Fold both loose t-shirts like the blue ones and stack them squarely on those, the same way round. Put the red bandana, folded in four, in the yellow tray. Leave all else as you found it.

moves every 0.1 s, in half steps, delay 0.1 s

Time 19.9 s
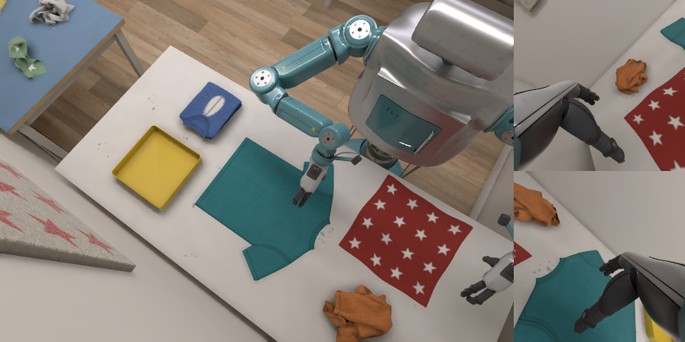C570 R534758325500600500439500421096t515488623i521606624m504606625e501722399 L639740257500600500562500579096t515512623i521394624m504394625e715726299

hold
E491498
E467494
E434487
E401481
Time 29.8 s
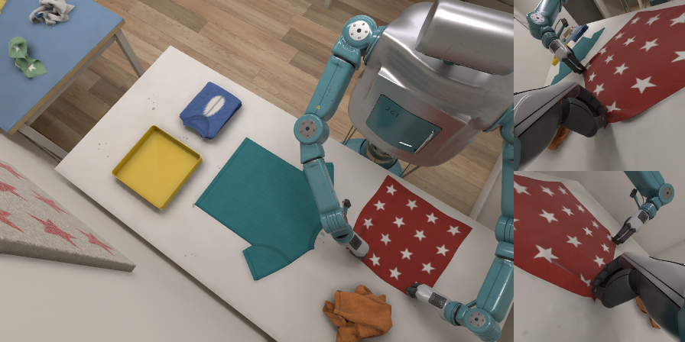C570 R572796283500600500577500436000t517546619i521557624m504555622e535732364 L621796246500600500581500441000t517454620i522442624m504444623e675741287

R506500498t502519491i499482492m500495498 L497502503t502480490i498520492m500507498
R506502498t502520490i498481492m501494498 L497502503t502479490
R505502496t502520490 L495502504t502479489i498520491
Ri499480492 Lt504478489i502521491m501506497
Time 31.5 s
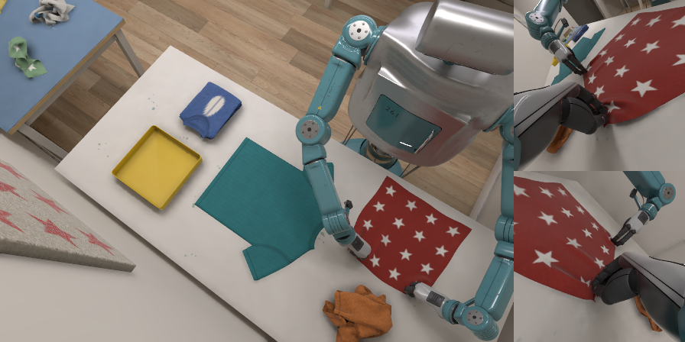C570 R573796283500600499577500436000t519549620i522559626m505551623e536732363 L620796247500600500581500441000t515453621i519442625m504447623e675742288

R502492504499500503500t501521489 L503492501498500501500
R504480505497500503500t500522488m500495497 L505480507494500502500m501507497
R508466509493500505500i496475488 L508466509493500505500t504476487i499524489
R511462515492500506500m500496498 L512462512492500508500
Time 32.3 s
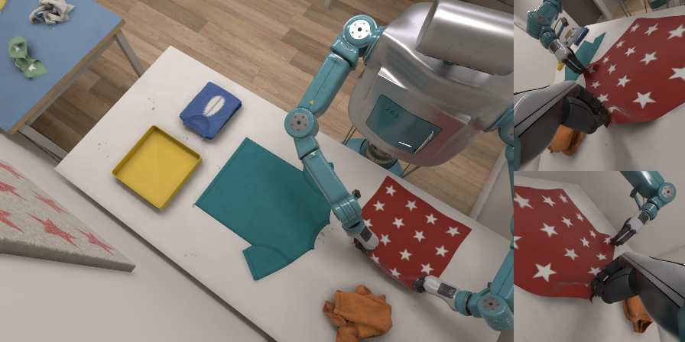C570 R577784287493599490577499436000t519550621i522559627m504548622e526727367 L623784251493599491581501441000t517453621i523443626m505447624e689741291

R518468523491500508500m500496498 L518468521491500508500
R519468524490500507500 L518470523491500508500
R520470526492498506500 L520470526491500508500
R519474524492500508500t500523487i497473487m501496498 L520474526492500506500
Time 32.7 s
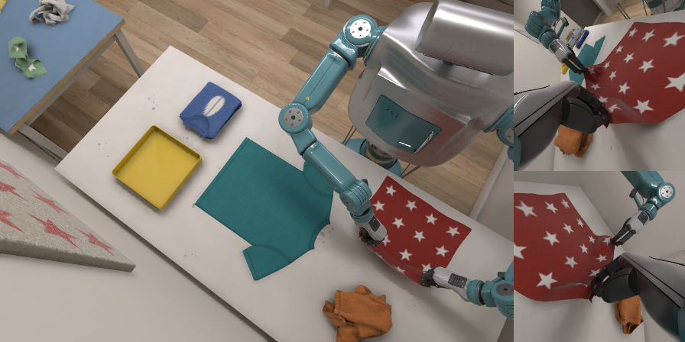C570 R580777292487598483577499436000t519550621i523559627m504547622e522724370 L627777256487598483581501441000t517453621i523443626m505447624e700739296

R517480519494500507500 L518480521493500505500
R510488513495500504500 L512488512495500504500
L504494505
R501500502
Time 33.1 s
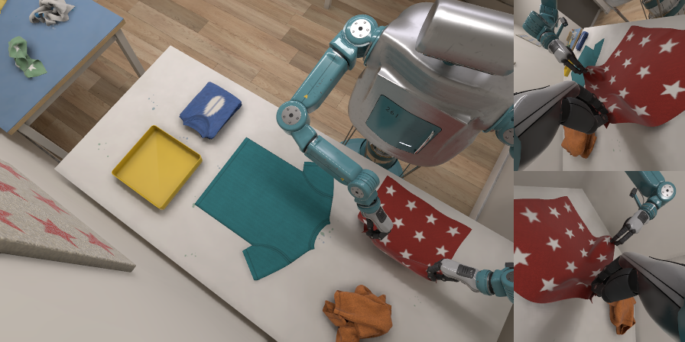C570 R583774295484596479577499436000t518550621i521559627m505547622e521724370 L629774259484596479581501441000t517453621i523443626m505447624e706737299

hold
hold
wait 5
B499500500
B492500500
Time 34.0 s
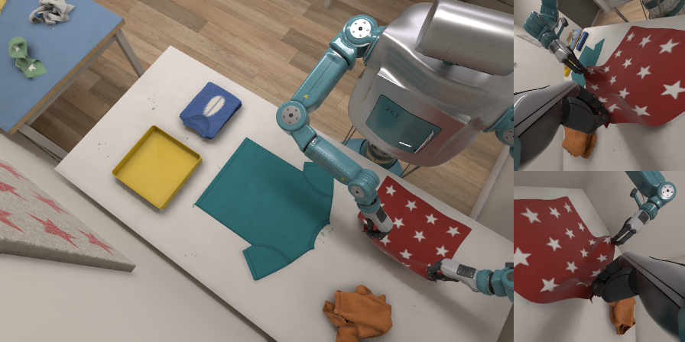C570 R583774295484597479577499436000t518550621i521559627m505547622e521724370 L629774259484597479581501441000t517453621i523443626m505447624e706737299

B478500500
B463500500
B451500500
B445500500
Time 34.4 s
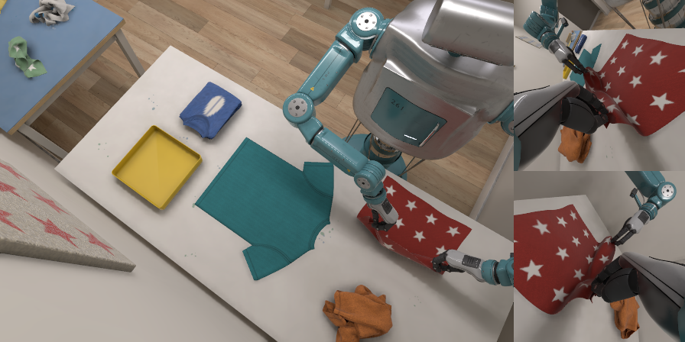C570 R592774306484597479577499436000t518550621i521559627m505547622e530724382 L638774270484597479581501441000t517453621i523443626m505447624e714737310

B445500499
B449500499
B459500500
B472500500
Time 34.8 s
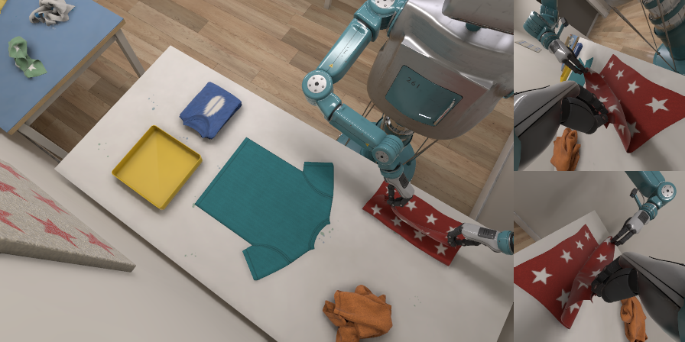C570 R605774324484596479577499436000t518550621i521559627m505547622e543724399 L652774288484596479581501441000t517453621i523443626m505447624e728737327

B487500500
hold
hold
hold
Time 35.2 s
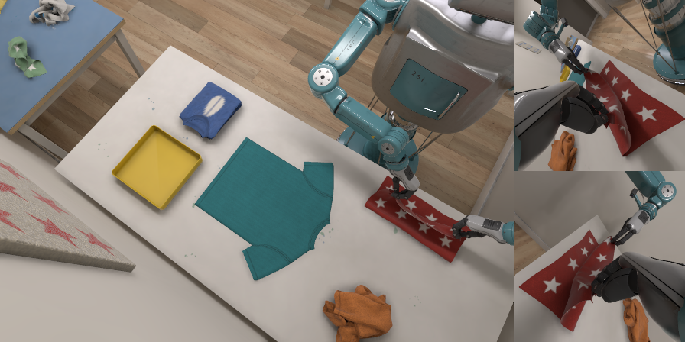C570 R607774326484597479577499436000t518550621i521559627m505547622e545724402 L653774290484597479581501441000t517453621i523443626m505447624e730737330

hold
hold
hold
hold
R504502505497500503500 L504502505497500503500
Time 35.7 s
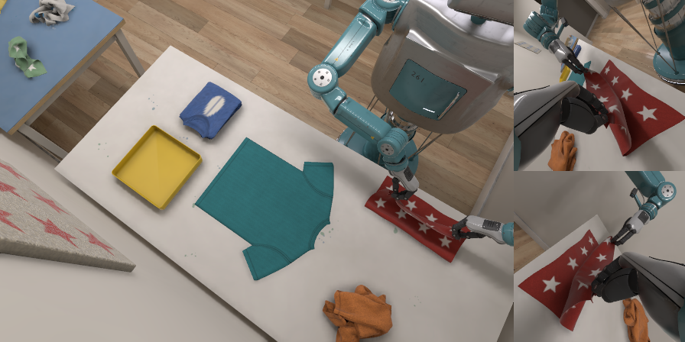C570 R607774326484597479577499436000t518550621i521559627m505547622e545724402 L654774290484597479581501441000t517453621i523443626m505447624e730737330

R508504509492500508500 L508504509492500508500
R511508515485500511500 L513508514485500511500
R514510518480500515500 L514510518480500515500
R518514523477500518500 L518514523477500518500
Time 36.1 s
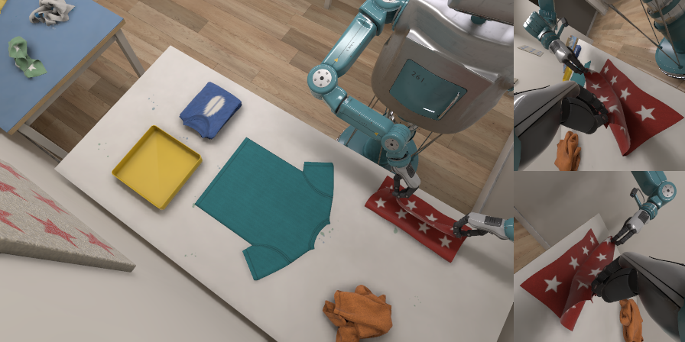C570 R609775329477593470577499436000t518550621i521559627m505547622e545726403 L656775292477593470581501441000t517453621i523443626m505447624e736738337

R521518524474500520500 L521516524474500520500
R521518524472500521500 L522520525472500521500
R518520523473500523500 L521522524472500521500
R518522523473500523500 L520522522475500522500
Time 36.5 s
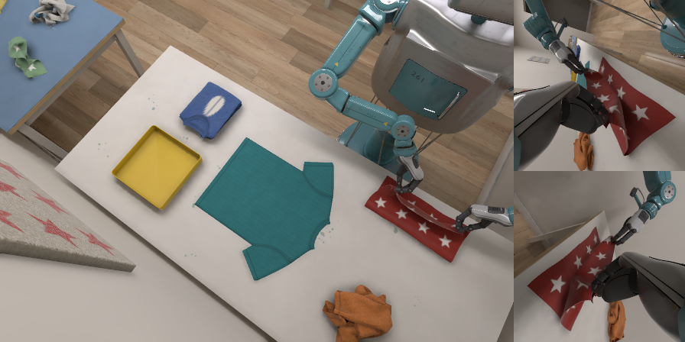C570 R613779333464581453577498436000t518550621i521559627m505547622e548735406 L659779297463580453581502441000t517453621i524443626m505447624e743744354

R518524521473500523500 L518524521475500522500
R516526522473500523500 L518526521474500520500
R515528520473500523500e523536514 L518528521472500521500
R515530520472500521500e525534513 L518530521472500521500
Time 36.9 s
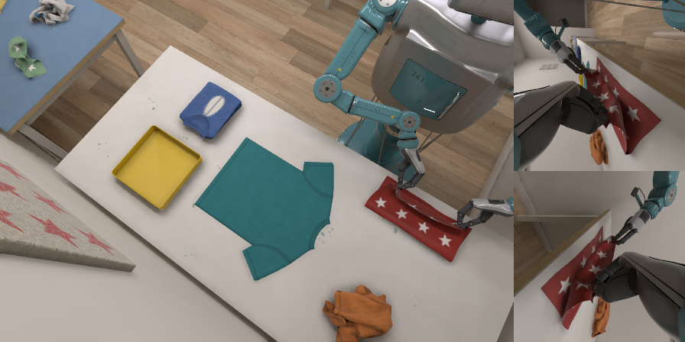C570 R616784337452563439577498437000t518551621i521559627m505548622e553744409 L663783301452563439580503440000t517453621i524443626m505447624e743751372

R514530518474500520500 L515532520474500520500
R512528517477500518500 L512530517477500517500
R510526513479500518500i499472487 L510528513478500516500
R509524511482500514500 L508524509481500512500
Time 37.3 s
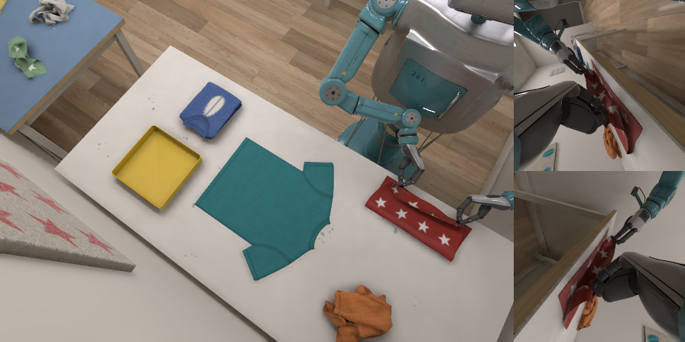C570 R618789340445544430578497437000t518552621i520559627m505547622e559750412 L665789304445544429580503440000t517453621i524443626m505447624e737756386

R507520510485500511500 L508520508485500511500
R503514507491500508500 L504514505491500508500
R502510504493500505500 L502510506493500505500
R503506501
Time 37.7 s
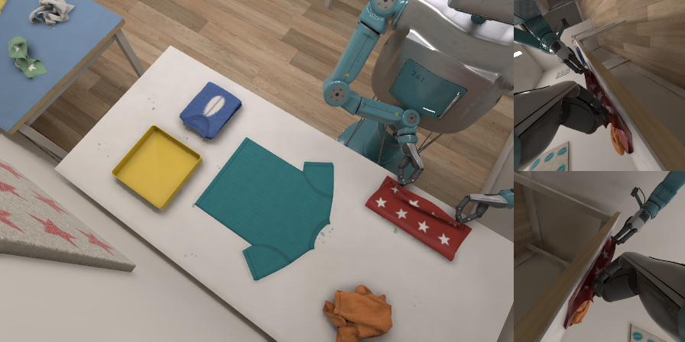C570 R619792341442535426578497437000t518552620i521559627m505547622e562753414 L666792305442535426580503440000t517453621i524443626m505447623e732759391

hold
L500500500500500500500
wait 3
R497500499
hold
hold
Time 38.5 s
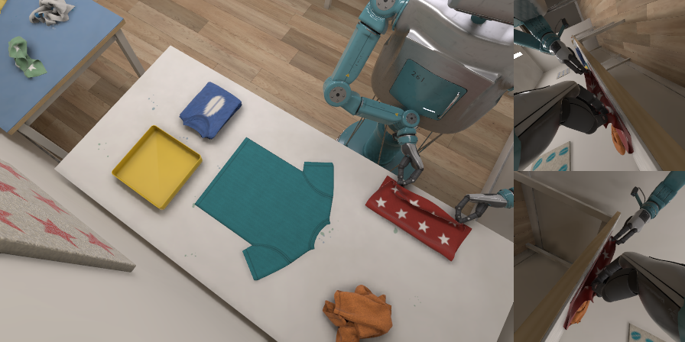C570 R619792341442535426578496437000t518552620i521559627m505547622e562754414 L666792305442534426580503440000t517453621i524443626m505447623e732759391

hold
hold
R499488498 L498490496
R496474495 L498476494
R492464491 L493464490
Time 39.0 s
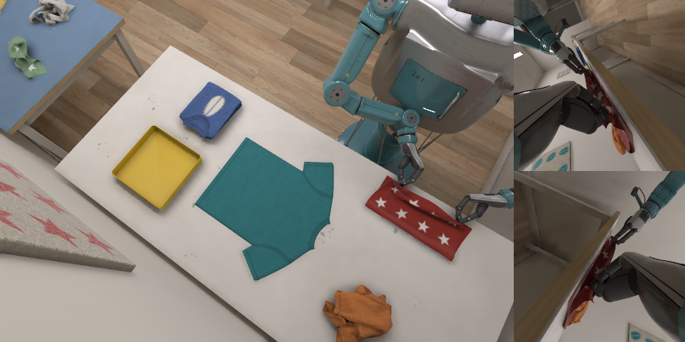C570 R619790341442535426578496437000t518552620i521559627m505547622e561753414 L666790305442534426580503440000t517453621i524443626m505447623e733759390

R490460487e484478483 L490460487
R488462483 L486462482
R485470480 L485470480
R482482477 L482482477
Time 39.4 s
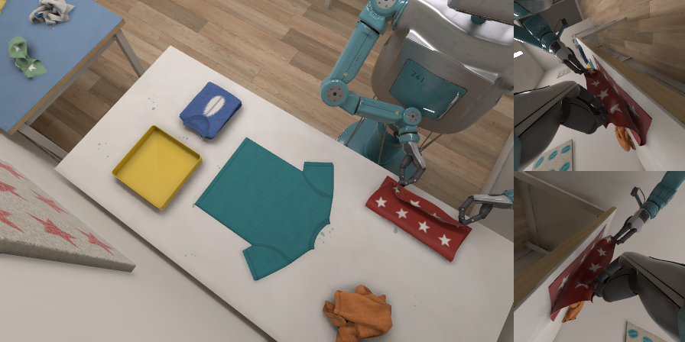C570 R616782338442535426578496437000t518552620i521559627m505547622e558749411 L664782301442535426580503440000t517453621i524443626m505447623e735758386

R481492476 L479492476
R477502471 L477502471
R476508469 L475508467
R482516479 L482514477
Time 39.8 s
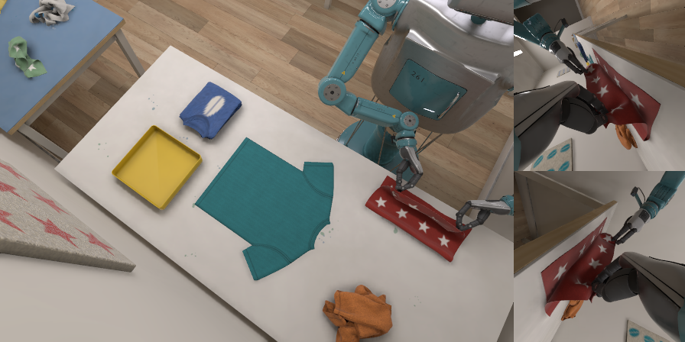C570 R611782332442535426578496437000t518552620i521559627m505547622e556747410 L659782295442534426580503439000t517453621i524443626m505447623e733760380

R494520492 L492518491
R504526505 L501524502
R508530509e510510502 L508530508
R511532515 L512532512
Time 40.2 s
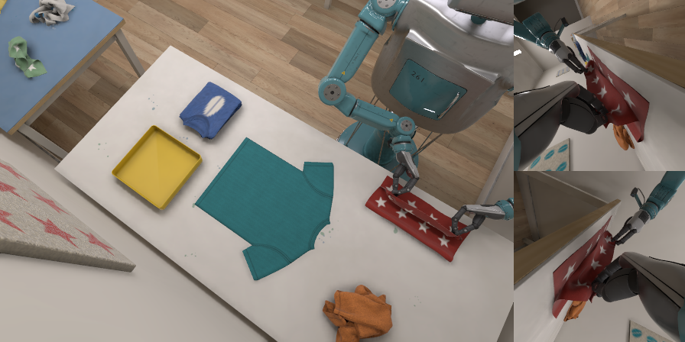C570 R611787332442535426578496437000t518552620i521559627m505547622e557748411 L658787295442534426580503440000t517453621i524443626m505447623e730762379

R514528518 L513530516
R514524518 L512524517
R510518513 L510518513
R505510507 L506510508
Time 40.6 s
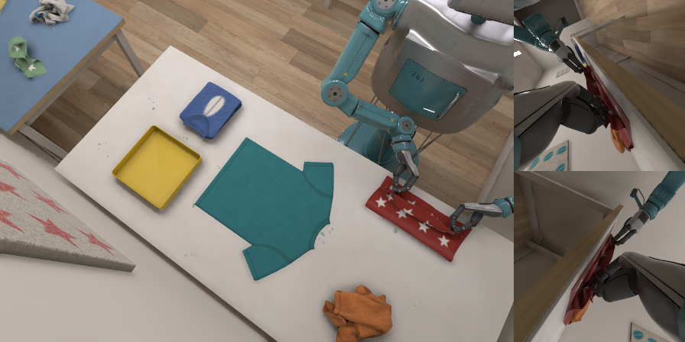C570 R614792335442535426578496437000t518552620i521559627m505547622e559751412 L661792298442534426580503440000t517453621i524443626m505447623e730762383

hold
L500500500
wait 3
L499500498e505496496
hold
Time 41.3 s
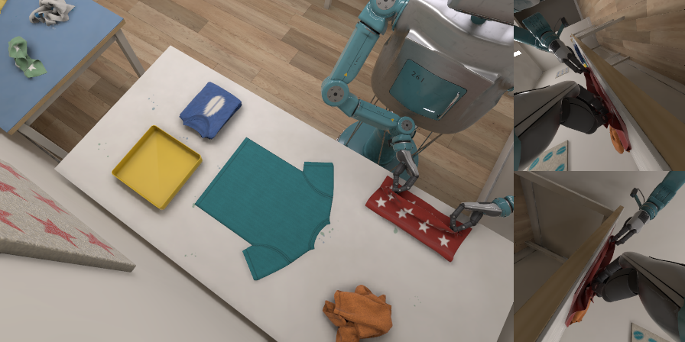C570 R614793335442535426578496437000t518552620i521559627m505547622e560752413 L661793298442534426580503440000t517453621i524443626m505447623e730762383

hold
hold
hold
R497490497 L497490497
R494478492 L492478492
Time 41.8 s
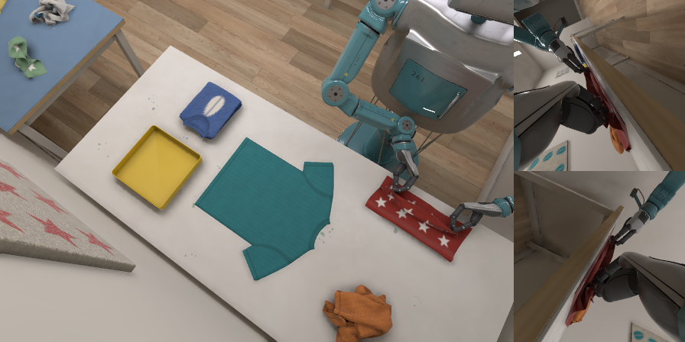C570 R614793335442535426578496437000t518552620i521559627m505547622e559751413 L661792298442534426580503440000t517453621i524443626m505447623e730761383

R489464485 L487464486
R484456478 L485454480
R479450472e479468481 L480450474
R478448468e478462479 L476448469
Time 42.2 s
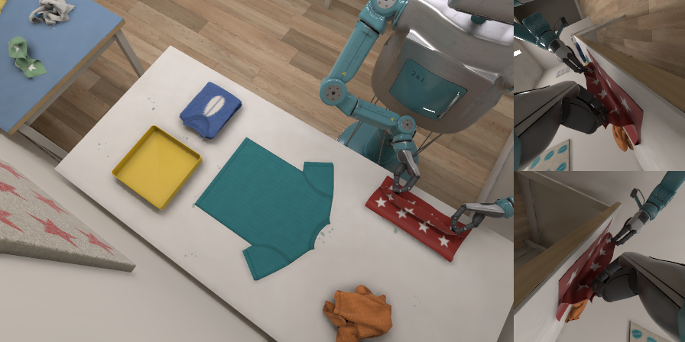C570 R611785331442535426578496437000t518552620i521559627m505547622e556747410 L658784295442535426580503440000t517453621i524443626m505447623e732760378

R474450465 L473450468
R472452464 L472452466
R468454461 L470454461
R467454458 L467456458
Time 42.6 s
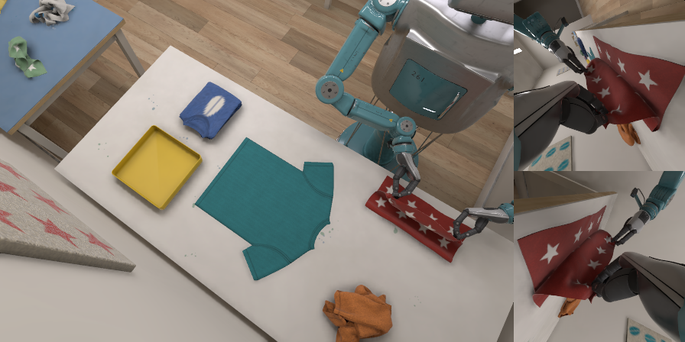C570 R606774324442535426578496437000t518552620i521559627m505547622e551739407 L652774288442535426580503440000t517453621i524443626m505447623e732759367

R465460454 L464462457
R463468455m500496498e485464485 L465468454
R462484453e488470488 L464482452
R462498453 L463498455
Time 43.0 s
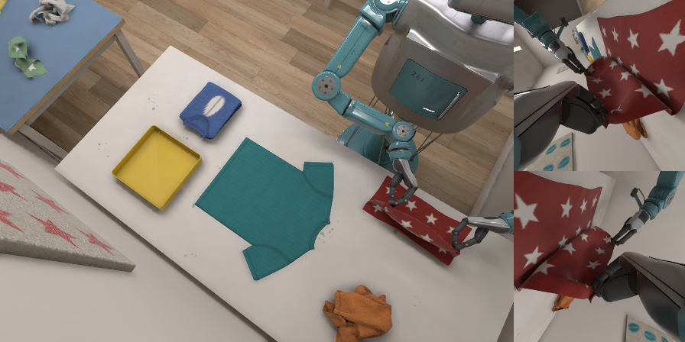C570 R598766314442534426578496437000t518552620i521559627m505547622e548732404 L645766278442535426580503439000t517453621i524443626m505447623e728758355

R466512456 L465514459
R471522462 L471522462
R477524471 L477524471
R484520478 L484520478
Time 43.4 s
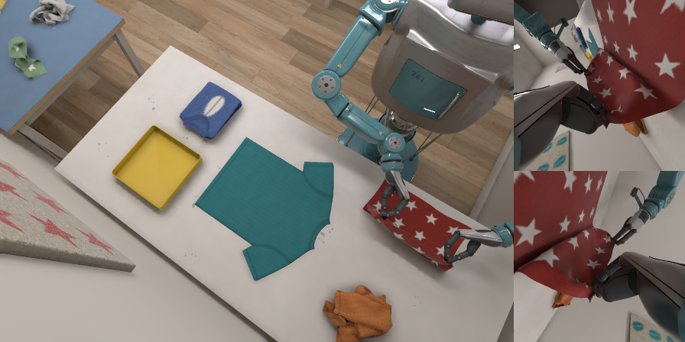C570 R591770306442535426578497437000t518552620i521559627m504546622e549732403 L638769269442534426580503439000t517453621i524443626m505447623e720759348

R491512489 L491512489
hold
hold
hold
